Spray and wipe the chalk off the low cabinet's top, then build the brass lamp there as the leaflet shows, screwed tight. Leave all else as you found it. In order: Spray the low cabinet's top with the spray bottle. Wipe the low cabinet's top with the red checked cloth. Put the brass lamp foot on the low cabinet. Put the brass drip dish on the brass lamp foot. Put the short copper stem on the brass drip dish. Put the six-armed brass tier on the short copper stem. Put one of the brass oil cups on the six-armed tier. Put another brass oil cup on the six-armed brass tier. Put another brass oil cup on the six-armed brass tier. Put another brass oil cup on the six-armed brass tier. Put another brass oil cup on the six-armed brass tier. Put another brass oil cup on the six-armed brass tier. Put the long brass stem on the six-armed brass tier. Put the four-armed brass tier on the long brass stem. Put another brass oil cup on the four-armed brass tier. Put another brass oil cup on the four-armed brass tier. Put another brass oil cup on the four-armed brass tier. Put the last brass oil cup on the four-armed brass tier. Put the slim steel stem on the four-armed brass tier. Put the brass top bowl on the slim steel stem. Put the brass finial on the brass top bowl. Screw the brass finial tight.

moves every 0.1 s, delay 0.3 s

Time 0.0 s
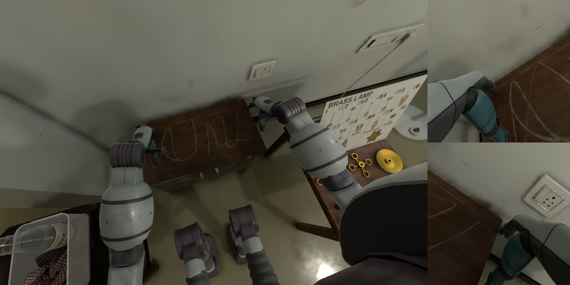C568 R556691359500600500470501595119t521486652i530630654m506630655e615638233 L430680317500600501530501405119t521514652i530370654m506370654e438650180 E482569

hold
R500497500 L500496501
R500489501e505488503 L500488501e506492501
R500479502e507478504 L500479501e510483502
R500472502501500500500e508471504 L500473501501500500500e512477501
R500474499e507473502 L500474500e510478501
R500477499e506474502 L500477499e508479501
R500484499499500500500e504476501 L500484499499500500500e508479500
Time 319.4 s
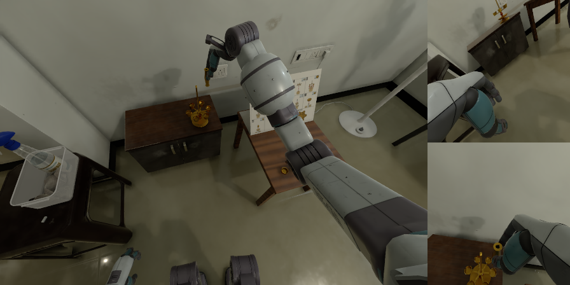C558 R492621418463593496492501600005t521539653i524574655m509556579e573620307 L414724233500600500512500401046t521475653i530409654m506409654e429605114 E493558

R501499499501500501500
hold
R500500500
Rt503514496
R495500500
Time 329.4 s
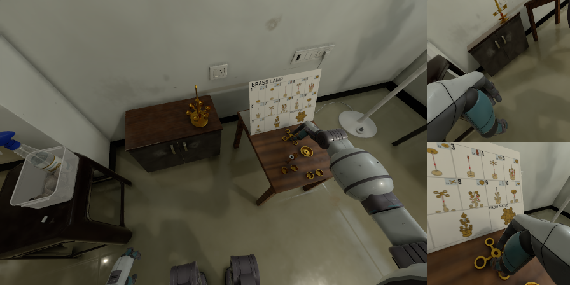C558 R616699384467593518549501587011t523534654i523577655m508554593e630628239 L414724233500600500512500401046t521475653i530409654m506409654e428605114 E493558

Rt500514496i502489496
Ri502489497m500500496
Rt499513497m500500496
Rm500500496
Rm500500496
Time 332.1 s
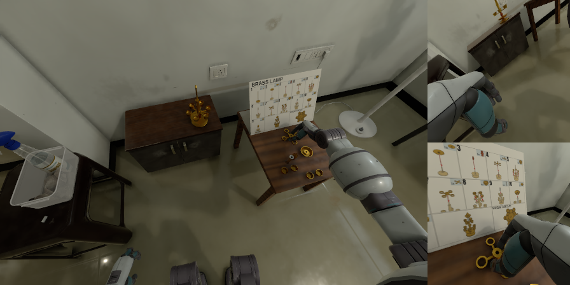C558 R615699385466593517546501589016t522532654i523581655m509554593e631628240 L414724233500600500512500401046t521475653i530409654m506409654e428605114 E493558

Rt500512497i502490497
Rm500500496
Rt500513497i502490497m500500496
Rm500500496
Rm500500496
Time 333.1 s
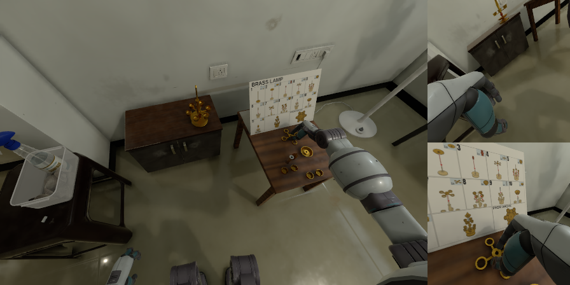C558 R614700385466593517546501589009t523536653i524577654m509554584e630628240 L414724233500600500512500401046t521475653i530409654m506409654e428605114 E493558

R501492501t501508498i500494499m500502498
R500494500t502505499i500497499m500502499
Ri500497499
R500499500t502506499i501494499m500500501
Rt501507499i501493499
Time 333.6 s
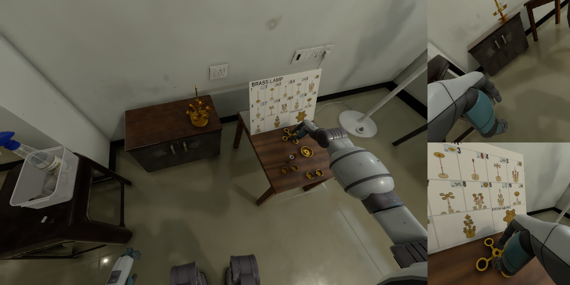C558 R615698385467593517546500589009t521536653i524577654m509554579e631627239 L413724233500600500512500401046t521475653i530409654m506409654e428605114 E493558

Rt501508498i501491498
Rt501509498i501490497m500500499
Rt502511497i502489497
R500494500
R500483500t502513497i502488497
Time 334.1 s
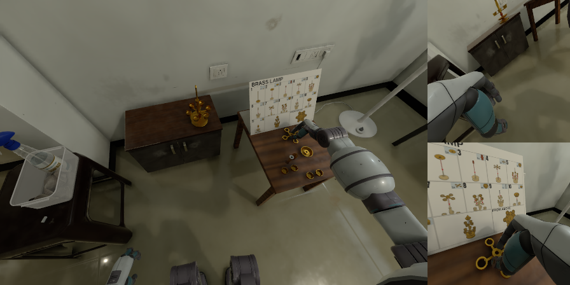C558 R615697385466593517546500589010t522537653i523578655m509555579e631627239 L413724233500600500512500401046t521475653i530409654m506409654e428605114 E493558

R492473498500499500500
R477467493500497500500
R462467488500496500500
R453470485500495500500
R448474484500494500500e498503494
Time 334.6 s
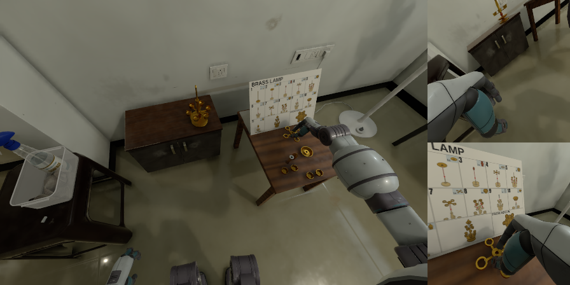C558 R614692385466593517546500589009t523538653i524578655m509555578e632626238 L413724233500600500512500401046t521475653i530409654m506409654e428605114 E493558

R447475484500494500500e497503496
R447475484500494501500e495504499
R446474485500494501500e493506501
R446475487499494501500e491507506
R446473491499494500500e489507512
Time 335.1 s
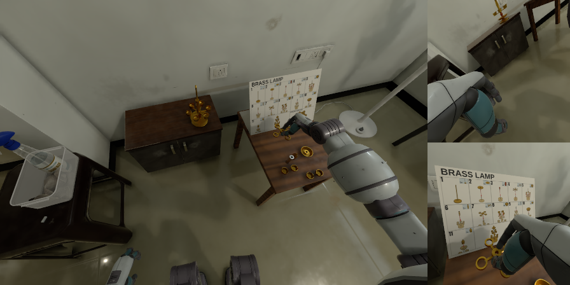C558 R591677378466593515538499592009t523538653i524578655m509555578e632627234 L413724233500600500512500401046t521475653i530409654m506409654e428605114 E493558

R446473495499493500500e487507518
R446473500500493501500e484508524
R447473506500493501500e481508531
R448472513500493500500e478507538
R449472520500493500500e474505544
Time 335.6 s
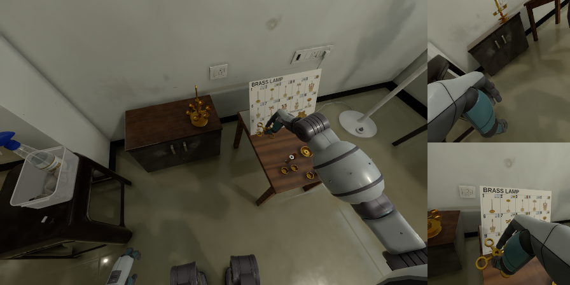C558 R564665372465593511529500596009t523538653i524578655m509555578e627631238 L413724233500600500512500401046t521475653i530409654m506409654e428605114 E493558

R452473526500494500500e472503547
R455474531500494501500
R458474536500494501500
R461476540500494501500
R463476543500494500500
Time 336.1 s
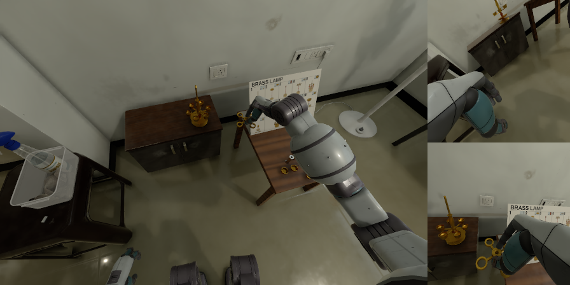C558 R538651379464593507518500598009t523538653i524578655m509555578e615634257 L413724233500600500512500401046t521475653i530409654m506409654e428605114 E493558

R464477543500494500500
R464476543501494500500
R463479542501495500500
R461481542501496500500
R463486536
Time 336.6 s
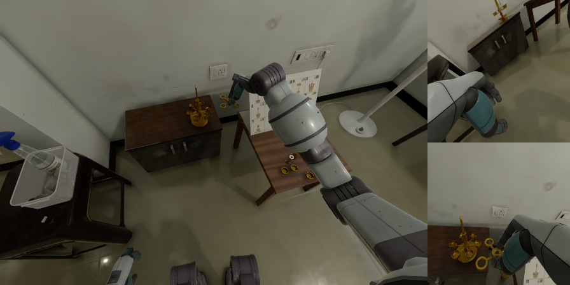C558 R519639399463593502507501600009t523538653i524578655m509555578e599630283 L413724233500600500512500401046t521475653i530409654m506409654e428605114 E493558

R470492527501499501500
R481497515
hold
R499500501
R501500500500500500500
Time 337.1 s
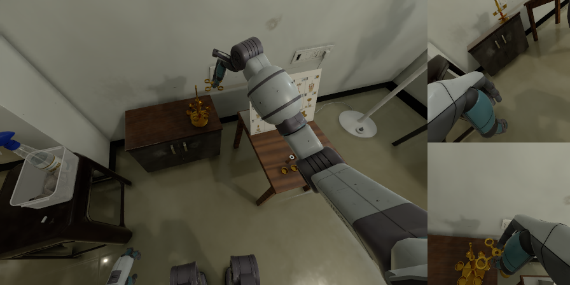C558 R501631418463593500501501600009t523538653i524578655m509555578e581623302 L414724232500600500512500401046t521475653i530409654m506409654e429605114 E493558

hold
hold
hold
R491500500501501500500e498499501
R481500500e490500503
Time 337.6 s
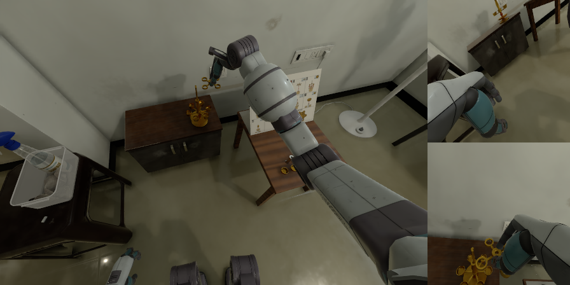C558 R499631420462593500501500600009t523538653i524578655m509555578e579622303 L413724233500600500512500401046t521475653i530409654m506409654e428605114 E493558

R467500499502501501500e480502504
R461500499502501501500
R462502499502502501500
R471504499
R484508499
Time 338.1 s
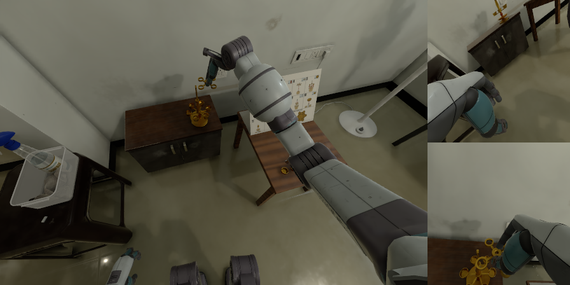C558 R492631420462592501502499600009t523538653i524578655m509555578e575622304 L413724233500600500512500401046t521475653i530409654m506409654e428605114 E493558

R494510500501500500500
R500511500
R501509500
R500505500
R500502500
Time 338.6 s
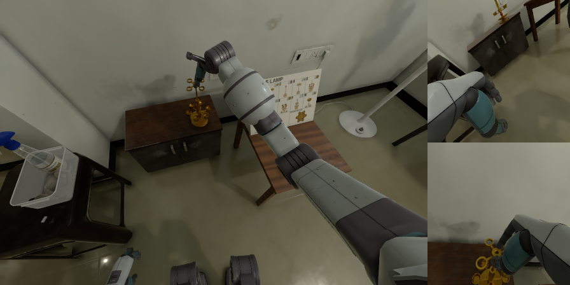C558 R480634419461592504503497600009t523538653i524578655m509555578e567624305 L414724233500600500512500401046t521475653i530409654m506409654e428605114 E493558

hold
Rt503511497
hold
hold
R500510500
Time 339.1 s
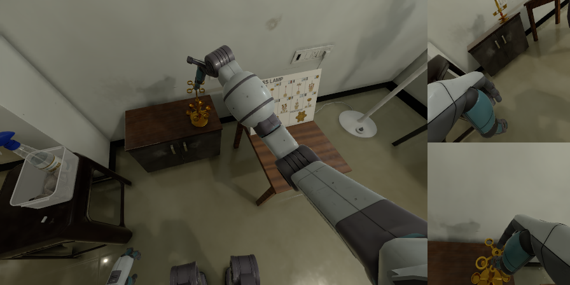C558 R480637420461592504503497600009t523538653i524578655m509555578e567625304 L413724233500600500512500401046t521475653i530409654m506409654e428605114 E493558

R500521500
R500536500
R500541500e500509489
R500538499e501508491
R500527500
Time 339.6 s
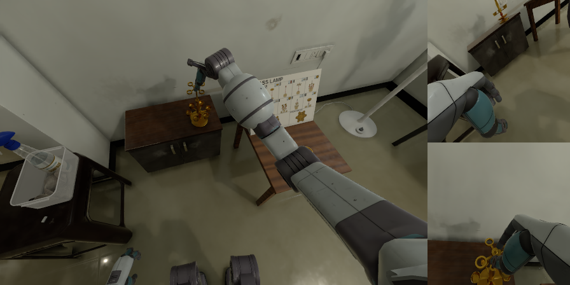C558 R480641420461592504503497600009t524538653i524578655m509555578e567626303 L413724233500600500512500401046t521475653i530409654m506409654e428605114 E493558

R500519500
R500513500t500511497i502487496
R500507500
hold
hold
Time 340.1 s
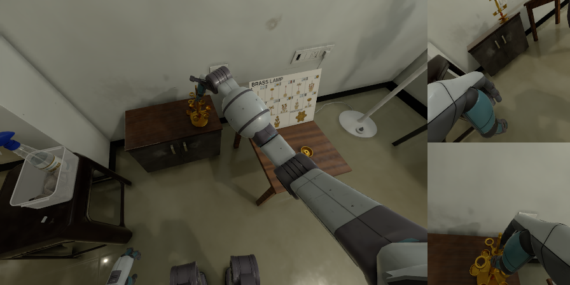C558 R480657420461592504503497600009t524538653i524578655m509555578e566629298 L413724233500600500512500401046t521475653i530409654m506409654e428605114 E493558

hold
Rt501506499i501494499
Rt501500500i500499500
Rt500499500i500501500
hold
Rt500499500i500501500
hold
Rt500495500i499505500m500500501
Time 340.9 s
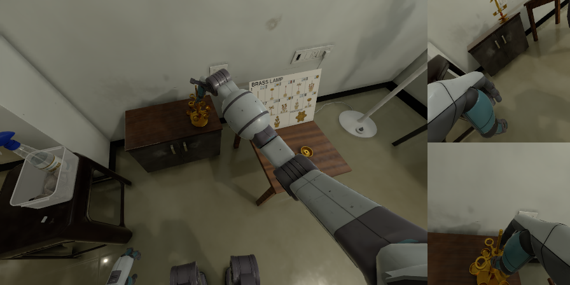C558 R480659420461592504503497600011t524536653i523579655m509555578e566630298 L413724233500600500512500401046t521475653i530409654m506409654e428605114 E493558

Rt499492500i499508500m500499507
Rt498494500
Rm500501509
Rm500500508
hold
Rm500499504
hold
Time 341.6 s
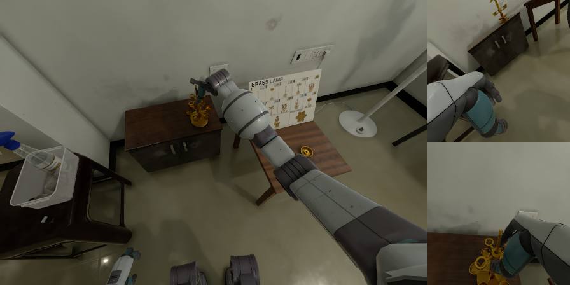C558 R480659420461592504503497600022t522529653i522587655m509554586e566630298 L413724233500600500512500401046t521475653i530409654m506409654e428605114 E493558

R502495500
R507487499
R520479499
R537478497
R551484491499501500500t499498500i499502500
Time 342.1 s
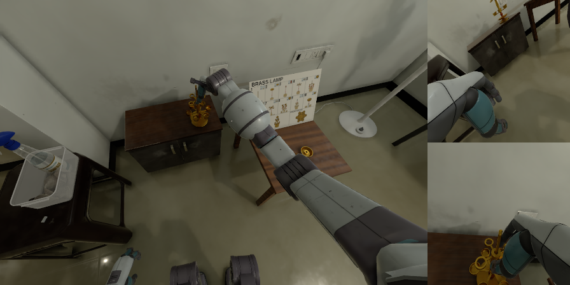C558 R480658419461592504503497600023t522528653i522588655m509554592e566630298 L414724233500600500512500401046t521475653i530409654m506409654e428605114 E493558

R555493482499503499500t499497500i499503500e544504481
R553501473499504498500t500497500
R550507468499505497500t500498500
R549511465499505497500
R548512464499505497500
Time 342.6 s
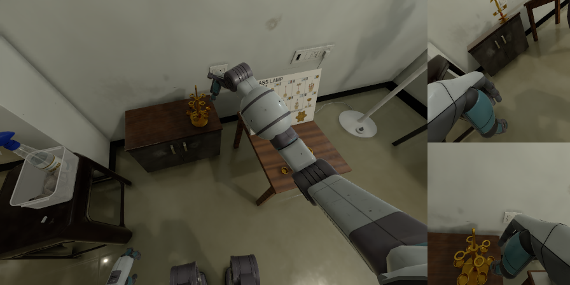C558 R501650414462592505506497600025t521526653i522590655m509554592e580630294 L413724233500600500512500401046t521475653i530409654m506409654e428605114 E493558

R548512463498505497500
R548512464498506497500e539501462
R548513464498506497500
R547513464498506496500
R547513464498506496500
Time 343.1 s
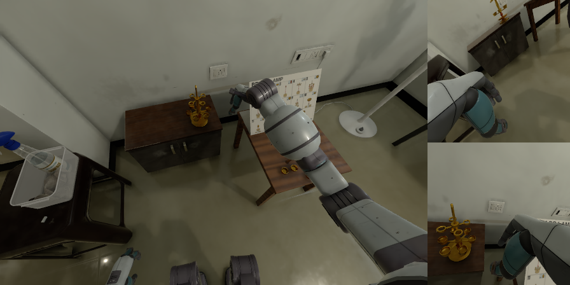C558 R525655397467594507515498599027t521525653i522591655m509554593e600634276 L413724233500600500512500401046t521475653i530409654m506409654e428605114 E493558

R547513464498506495500
R547513464497506494500
R546513464497506494500e532489465
R546514465496507493500e530487467
R547515465496507492500e528486468
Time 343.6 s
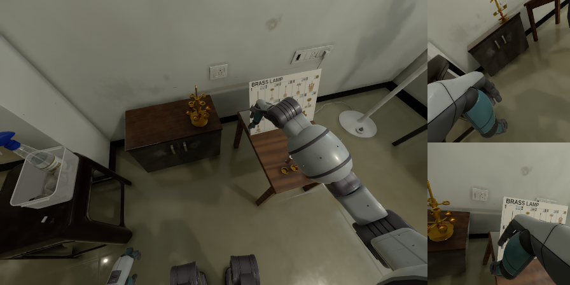C558 R549661379475596508525498597027t521525653i522591655m509554593e617633256 L413724233500600500512500401046t521475653i530409654m506409654e428605114 E493558

R546514465495508491500e524486469
R546514465495508490500e523485471
R545514465494508490500
R545516465493508489500
R545516465493508488500
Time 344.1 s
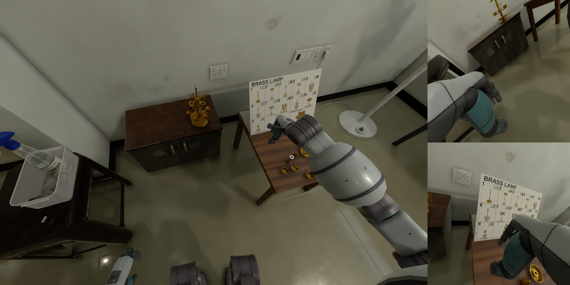C558 R573668361488599505537500593027t521525653i522591655m509554593e632627238 L413724233500600500512500401046t521475653i530409654m506409654e428605114 E493558

R545516465493509488500
R545516465493509488500e515485481
R545517466493509487500e514485483
R545518466493508488500e514484483
R544520466494507490500e511485481
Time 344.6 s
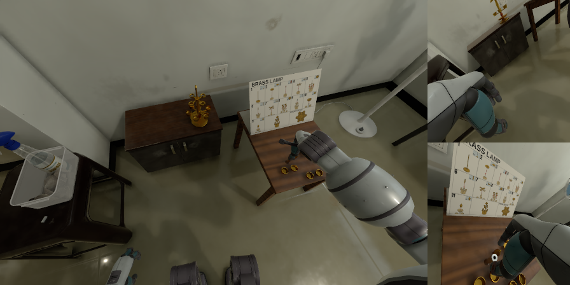C558 R596675343506600495550502587027t521525653i522591655m509554593e641619225 L413724233500600500512500401046t521475653i530409654m506409654e428605114 E493558

R539519471495505492500e511485481
R529517478e508488484
R518512487499501498500e505492489
R508507494
R502501499
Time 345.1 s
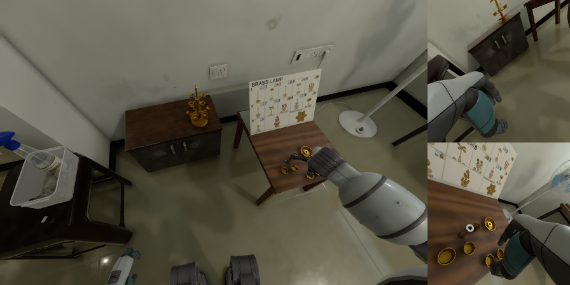C558 R617684326521596484559500581027t521525653i522591655m509554593e648611215 L413724233500600500512500401046t521475653i530409654m506409654e428605114 E493558

hold
hold
R499508500
R499516501
R499523501
R500523501
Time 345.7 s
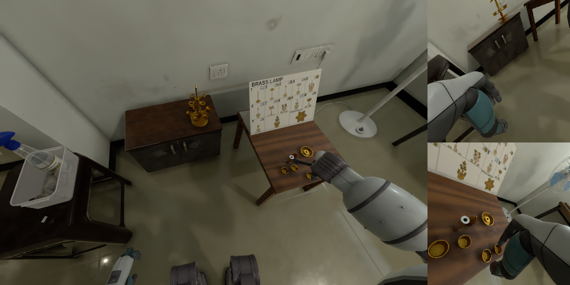C558 R621686324522596484560500580027t521525653i522591655m509554593e649609212 L413724233500600500512500401046t521475653i530409654m506409654e428605114 E493558

R499521500
R500515500e496505501
R500508500e499501502
hold
hold
